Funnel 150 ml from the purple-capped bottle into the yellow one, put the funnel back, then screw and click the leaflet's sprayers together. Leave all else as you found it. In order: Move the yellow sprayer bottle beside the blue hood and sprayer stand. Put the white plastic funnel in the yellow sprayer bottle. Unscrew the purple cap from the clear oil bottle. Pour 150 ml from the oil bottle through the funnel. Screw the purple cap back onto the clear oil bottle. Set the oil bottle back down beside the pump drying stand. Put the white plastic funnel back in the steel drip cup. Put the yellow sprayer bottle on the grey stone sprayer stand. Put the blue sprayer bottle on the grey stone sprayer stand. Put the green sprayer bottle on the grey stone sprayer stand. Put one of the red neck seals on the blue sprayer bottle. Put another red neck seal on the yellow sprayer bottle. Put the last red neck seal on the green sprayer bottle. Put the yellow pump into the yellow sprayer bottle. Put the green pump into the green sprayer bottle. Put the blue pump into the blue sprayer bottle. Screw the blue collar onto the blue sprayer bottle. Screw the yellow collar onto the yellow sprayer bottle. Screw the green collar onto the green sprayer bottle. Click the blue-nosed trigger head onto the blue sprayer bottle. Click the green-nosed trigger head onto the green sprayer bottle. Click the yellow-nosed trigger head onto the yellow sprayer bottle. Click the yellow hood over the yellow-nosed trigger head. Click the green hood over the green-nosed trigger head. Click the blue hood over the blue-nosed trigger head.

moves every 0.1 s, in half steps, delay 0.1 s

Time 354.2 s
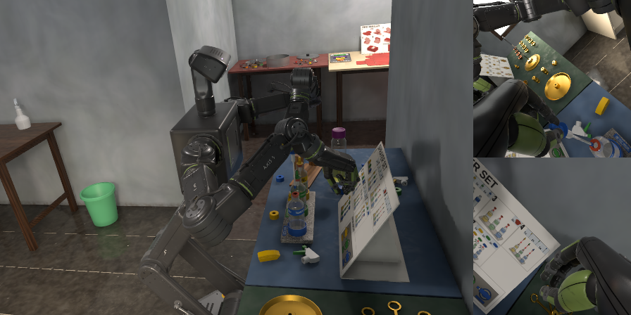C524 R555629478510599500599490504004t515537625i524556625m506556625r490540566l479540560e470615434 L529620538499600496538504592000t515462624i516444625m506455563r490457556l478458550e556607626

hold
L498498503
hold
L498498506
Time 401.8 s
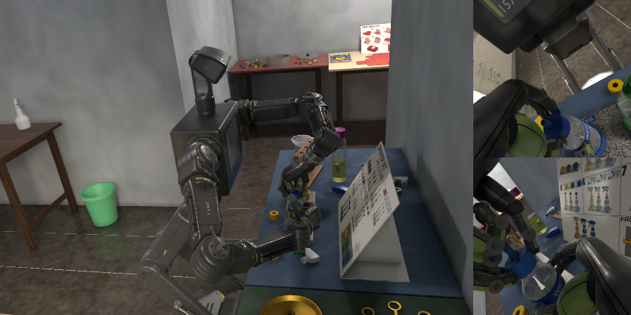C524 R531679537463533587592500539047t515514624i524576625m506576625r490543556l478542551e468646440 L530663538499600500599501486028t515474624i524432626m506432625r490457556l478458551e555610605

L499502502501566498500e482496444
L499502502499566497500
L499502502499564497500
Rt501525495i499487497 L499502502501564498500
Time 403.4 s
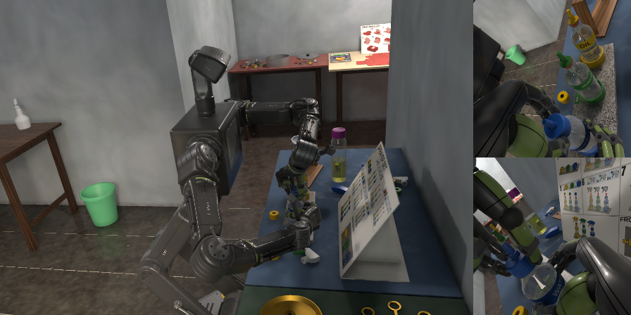C524 R531679537463533587592500539050t516512625i524577625m506578625r490543556l478542551e468646440 L530663537499600501538501407031t519477624i523430626m505432625r490457556l478458551e548609584

Rt500488500i500514500m500514500r500498504l501498503 Lt498511500i500489500m501488500r500502504l501502502
Rt500491500i500512500l500499503 Lt498509500i500492500l500501503
Rt499496500m500508500r500498507l501498505 Lt498505500m501494500r500502507l501502505
Ri500501500m500501500r500500504l500499503 Lt498500500r500500504l500501503
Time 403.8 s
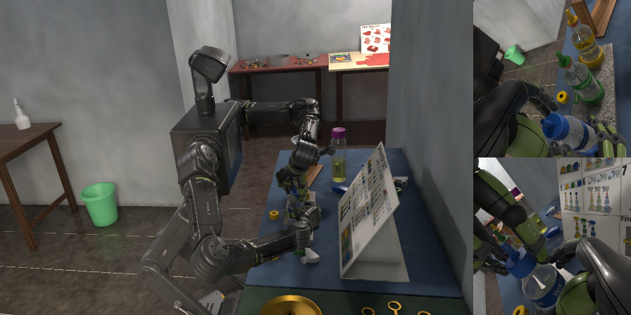C524 R530679537463533587592500540073t516502625i524590625m506591625r490541559l478541554e468646441 L530663537500600501538501407051t517486624i523420626m506420625r490459559l478459553e548609584

Rr500500502 Li500501500m500501500r500500504l501502503
R500498500r500500502l500500502 Ll500501503
R502494494 L498490503r500500502e498490499
R506490485r500500502 L498480503r500500502e497480498
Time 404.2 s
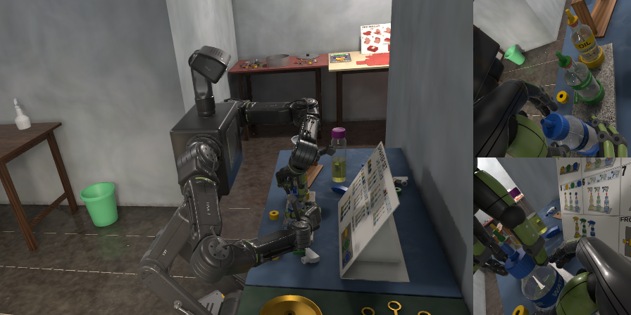C524 R531679537463533587592500540072t515503625i524590625m506590625r490541563l478540557e468646441 L530663537500600501538501407050t515486624i523421626m506421625r490459564l479461558e548609584

R513484467r500500502l500500502 L498460503l500500501e494462498
R519476455497500498500 L496440502r500501501e489444498
R523462445488504497500r500499501 L499422502e482424498
R525450439477508494500 L499420502e474414499
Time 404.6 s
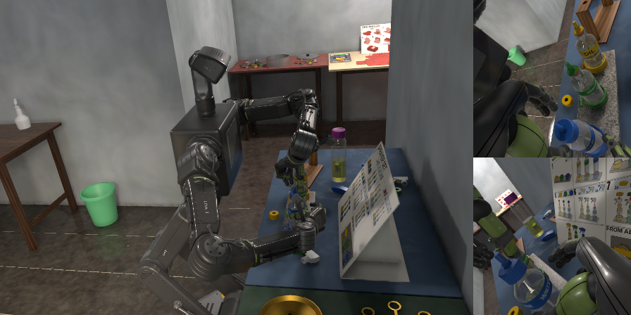C524 R534675528463535586592500539072t515503625i524590625m506590625r490541566l478540559e467643439 L530653537500600501538501407050t515486624i523421626m506421625r490460566l478461559e547601584

R525434432465512491500 L498444503e480442498
R524422429454514486500 Le491480496
R526418430448516484500 L498508503
R528416432445518484500 L501520503
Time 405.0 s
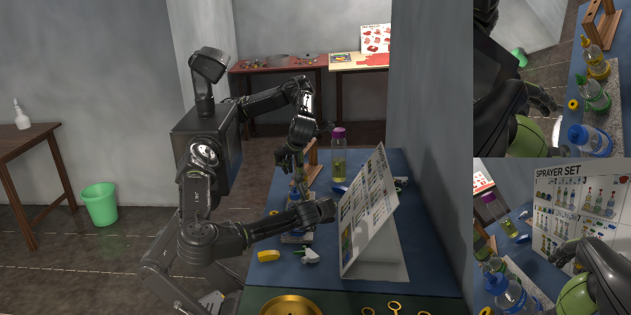C524 R540662513475561575595502530072t515503625i524590625m506590625r490540566l478540560e463629435 L529644537500600501538501407050t515486624i523421626m506421625r490460566l478461559e543589585

R528414432443518485500 L499516504
R525416432444518483500 L498506503
R525416432444518483500 L498500503500500500500
R525418435445518484500
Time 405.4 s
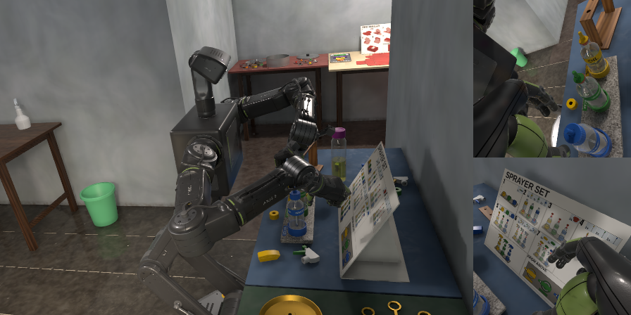C524 R548645496493589545599499516072t515503625i524590625m506590625r490540566l478540560e461620434 L530647538500600501538501407050t515486624i523421626m506421625r490460566l478461559e544591585

R526422438447516485500
R522430443451516486500 L499498502
R517448458461512490500
R510466475473506494500
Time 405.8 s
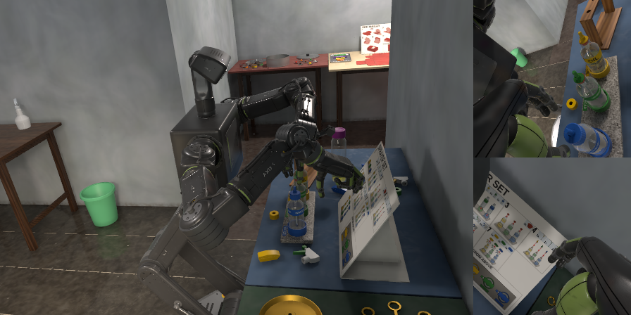C524 R554630481508599510600491505072t515503625i524590625m506590625r490540566l478540560e468617434 L530647537500600501538501407050t515486624i523421626m506421625r490460566l478461559e544591584

R504484491
R501496498496500499500
hold
hold
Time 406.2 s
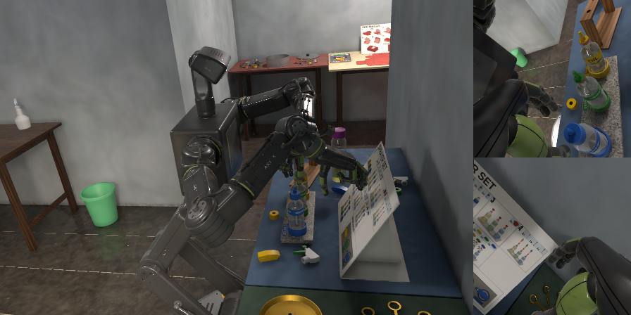C524 R555627477510599500599490504072t515503625i524590625m506590625r490540566l478540560e471616435 L529647537500600501538501407050t515486624i523421626m506421625r490460566l478461559e544591584

hold
hold
R498498506
L499498504
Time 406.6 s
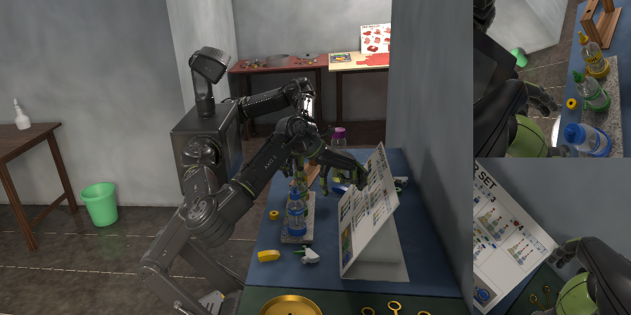C524 R555627478510600500599490504072t515503625i524590625m506590625r490540566l478540560e472616435 L529647537500600501538501407050t515486624i523421626m506421625r490460566l478461559e544591584

hold
L498498503
hold
hold
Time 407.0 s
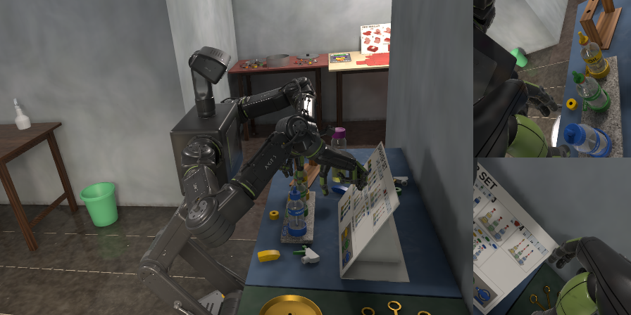C524 R555627478510600500599490504072t515503625i524590625m506590625r490540566l478540560e472616435 L530647538500600501538501407050t515486624i523421626m506421625r490460566l478461559e544591585

B499501498
B496503492
R497496505 B491507482
B486511472
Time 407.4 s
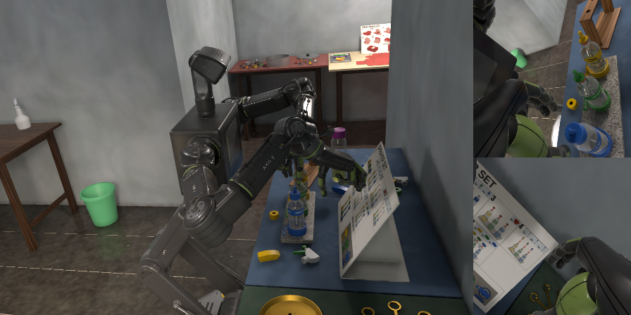C524 R553628477510600500599490503072t515503625i524590625m506590625r490540566l478540560e470616435 L529647537499600501536501407050t515486624i523421626m506421625r490460566l478461559e544591584

B482515464
B478519456
B474523447
B471525441
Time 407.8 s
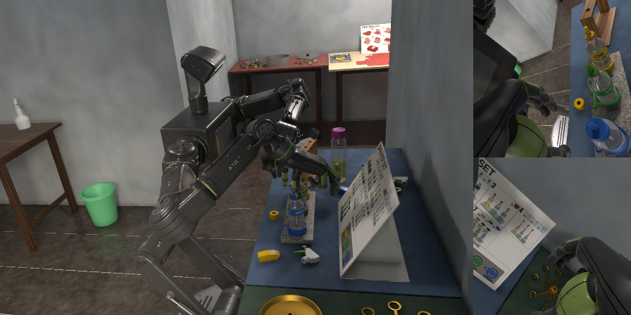C524 R534627476510600499599490491072t515503625i524590625m506590625r490540566l478540560e450615442 L517647538500600501525501403050t515486624i523421626m506421625r490460566l478461559e539590583

B468528434
B466530430
B464532424
B462534422
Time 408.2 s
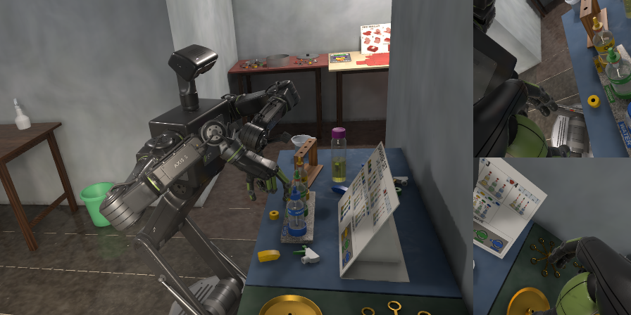C524 R503627477510600497595490471072t515503625i524590625m506590625r490540566l478540560e415616461 L499647542500600501505501400050t515486624i523421626m506421625r490460566l478461559e530591582

B461535419
B461535419
B462535419
B462535420
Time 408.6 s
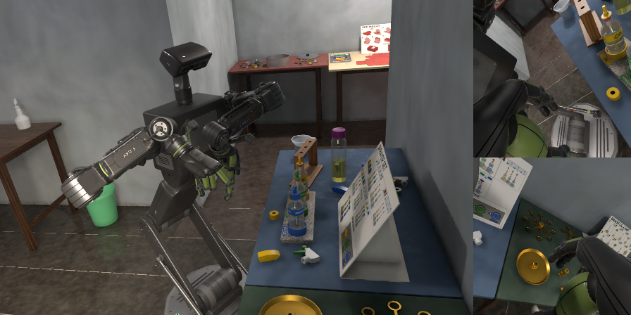C524 R467627488509599495585490449072t515503625i524590625m506590625r490540566l478540560e378616492 L478647552500600501480501402050t515486624i523421626m506421625r490460566l478461559e518591582

B463533423
B464531427
B467529432
B469528436
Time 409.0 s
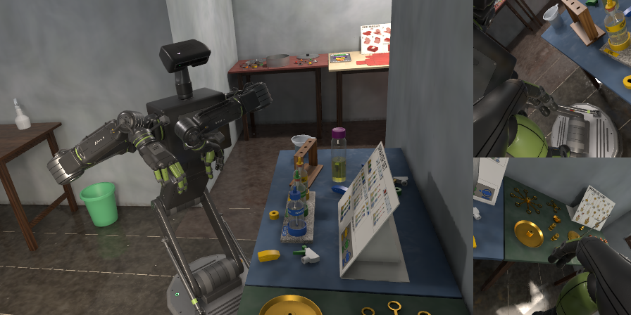C524 R436627505507599493571490431072t515503625i524590625m506590625r490540566l478540560e350616531 L461647565500600501459501409050t515486624i523421626m506421625r490460566l478461559e507591586

B472524443
B475521450
B479518458
B484514466
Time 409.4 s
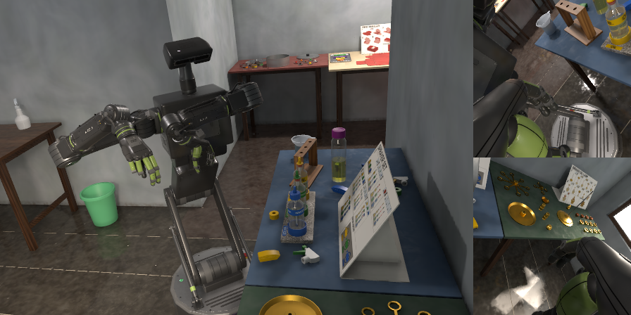C524 R416627522506599492559490420072t515503625i524590625m506590625r490540566l478540560e335616564 L452647577501600501444501417050t515486624i523421626m506421625r490460566l478461559e499591590

B488510475
B493506485
hold
hold
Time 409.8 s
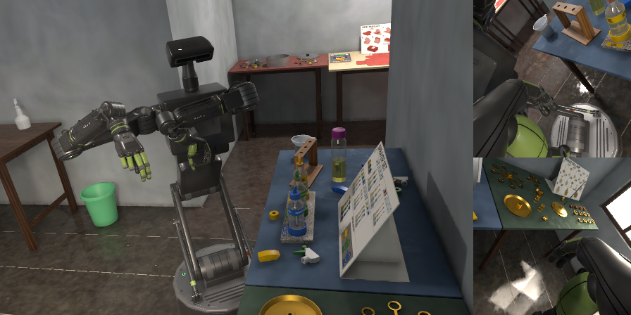C524 R410627530506599491553490416072t515503625i524590625m506590625r490540566l478540560e330616579 L448647582501600501439501421050t515486624i523421626m506421625r490460566l478461559e496591592

hold
hold
hold
hold
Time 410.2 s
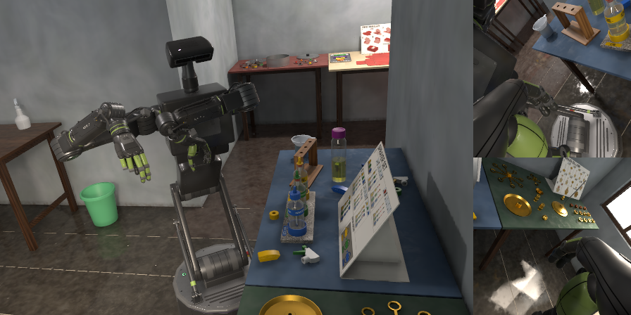C524 R410628529505600492553490416072t515503625i524590625m506590625r490540566l478540560e331616579 L448647581501600501439501421050t515486624i523421626m506421625r490460566l478461559e496591592

hold
R502498501
hold
hold
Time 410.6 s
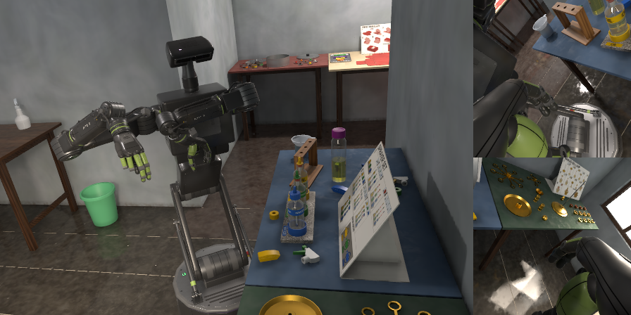C524 R410627529505600492554490416072t515503625i524590625m506590625r490540566l478540560e331616579 L448647581501600501439501421050t515486624i523421626m506421625r490460566l478461559e496591592

L516506501500494500500t500501500i501499499m500499500
L536518498500488500500
L564534491499478502500i500499500e565542494
L587548487499470502500e586550498
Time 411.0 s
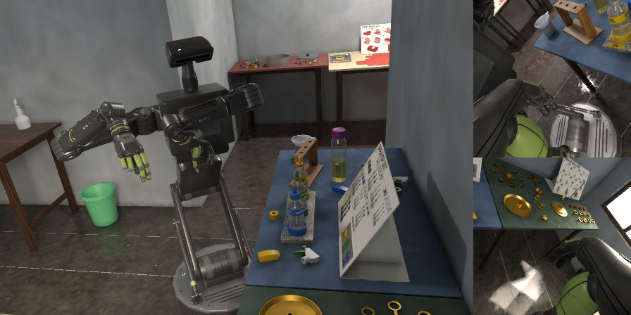C524 R410627529506599492554490416072t515503625i524590625m506590625r490540566l478540560e331616579 L453650580501600501444501417051t515486624i524420625m506420625r490460566l478461559e500592592

L602558482500466500500e590534511
L609560483500462500500e590524521
L608560484500462500500e585528524
L609562483500462500500e580532528
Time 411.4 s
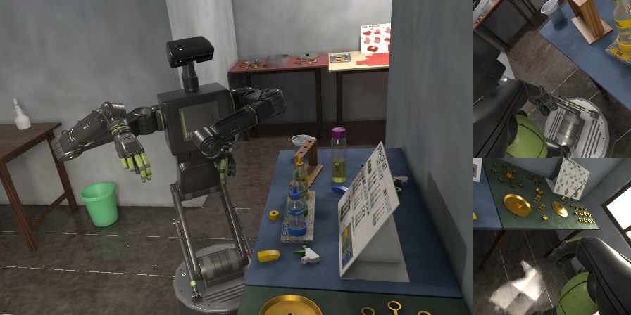C524 R410627529505600492554490416072t515503625i524590625m506590625r490540566l478540560e331616579 L476663576500600501468500405052t515486624i523420625m506420625r490460566l478461559e520600594

L609562483500462500500e573536531
L609560483500462500500e567534534
L606558483500462500500e556536531
L595552485500466500500e544534528
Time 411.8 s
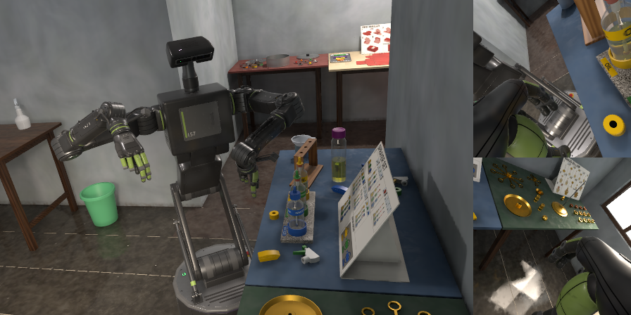C524 R410627529505600492554490416072t515503625i524590625m506590625r490540566l478540560e330616580 L499677572499600501497501400052t515486624i523420625m506420625r490460566l478461559e536607601

L570540490500476500500e526522518
L545524494498486499500e515514510
L521508498498492499500
L506502502
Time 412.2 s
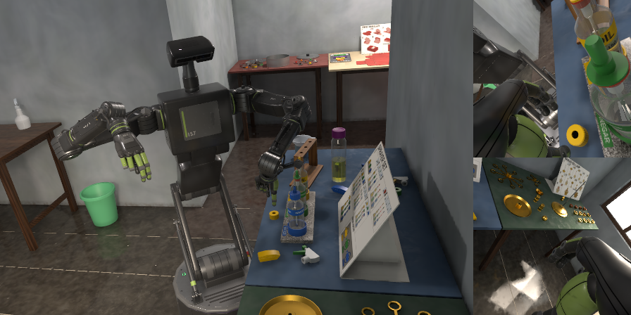C524 R410627529505599492554490416072t515503625i524590625m506590625r490540566l478540560e330615580 L512685570499600501513501401052t515486624i523420625m506420625r490460566l478461559e543613605

hold
L501498503
L502500501
L501508503
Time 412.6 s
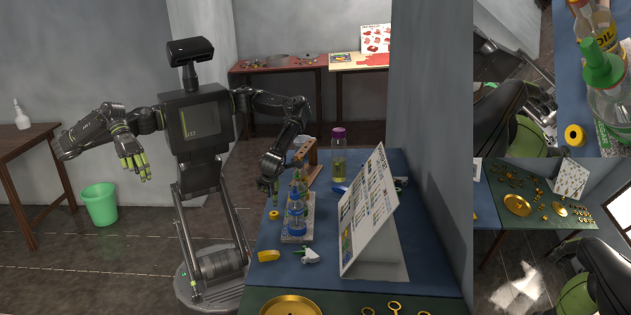C524 R410627529505600492554490416072t515503625i524590625m506590625r490540566l478540560e330616580 L512685570499600501514501401052t515486624i523420625m506420625r490460566l478461559e544613606

L501520503
L501538503
L499550502
L499550502
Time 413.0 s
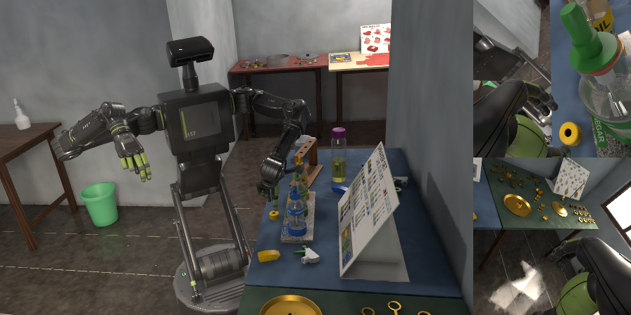C524 R410627529505600492554490416072t515503625i524590625m506590625r490540566l478540560e330616580 L512691570499600501514501401052t515486624i523420625m506420625r490460566l478461559e543616605

L501544503e488522492
L502532504
L501520503
hold
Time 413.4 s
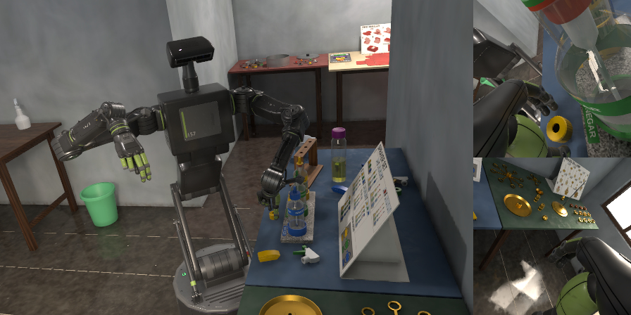C524 R410627529505600492554490416072t515503625i524590625m506590625r490540566l478540560e330616580 L512700570499600501514501401052t515486624i523420625m506420625r490460566l478461559e541621604

L501502503
hold
hold
Rt500499500i500501500m500501500 Lt500494500i500506500m500506500
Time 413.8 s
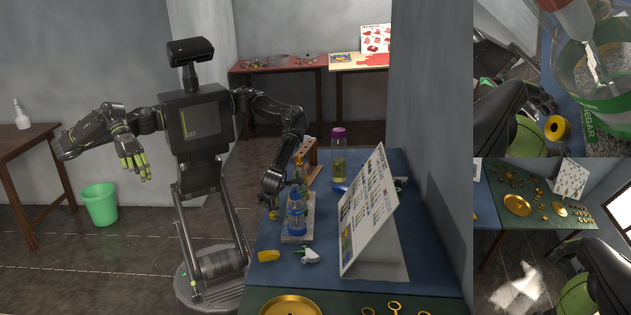C524 R410627529505600492554490416072t515503625i524590625m506590625r490540566l478540560e330616580 L512701570499600501514501401052t515486624i523420625m506420625r490460566l478461559e541622604

Lt500488500i500512500m500512500
Lt500488500i500512500m500512500
Lt500493500i500504500m500507500
L502498501t500495499i500503499m500502499r500500499
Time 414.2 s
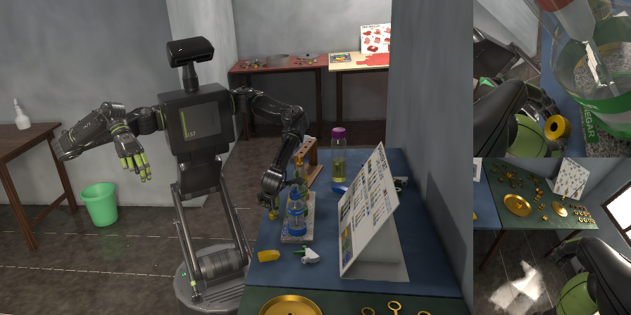C524 R410627529505600492554490416074t515502625i524591625m506591625r490540566l478540560e330616580 L512701570499600501514501401031t515477625i523431626m506430625r490460566l478461559e541622604

Lt501486496i499506498m500505498r500500497l501499498
Lt502478493i499511497m500509496
Lt502480494r500500497l501499497
R501498506 Lt501480494i499512497m499512496r500500497
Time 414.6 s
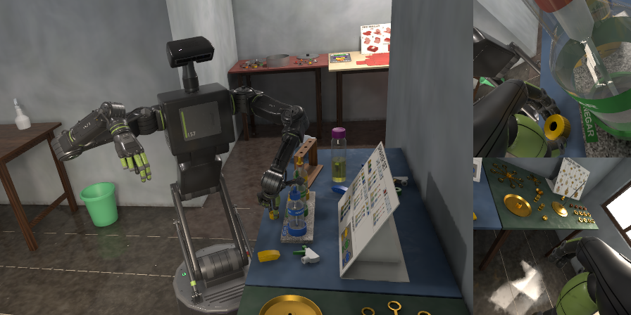C524 R410627529505600492554490416074t515502625i524591625m506591625r490540566l478540560e330616580 L512701570499600501514501401028t516474624i524431625m506430625r491460563l479460557e541622604

R503500514505498493500 Ll500500498
R505504525512496486500 L501496503r500500497l500500498
R506510545520494478500 L501488503
R509516562528490466500 L502474504t502479494m500510497r500500497l500499498
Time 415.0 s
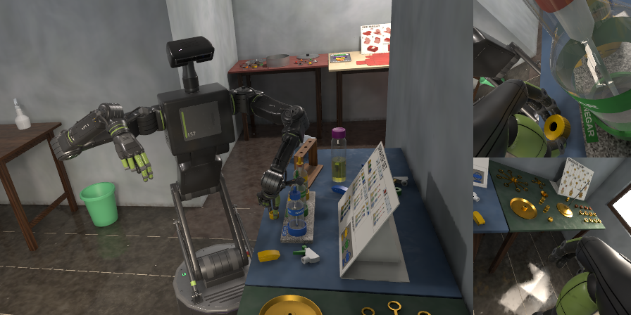C524 R411628533512599498555492417074t515502625i524591625m506591625r490540566l478540560e329616582 L512700570499600501514501401028t515475624i524432625m505431625r491460560l479460555e541622604

R510520574535488459500 L504450505500496500500
R512522578537488457500 L505426506500490500500r499499498l500499498e517456514
R519516578535488459500 L512402508499480502500
R528508575529492464500 L515386510500472500500
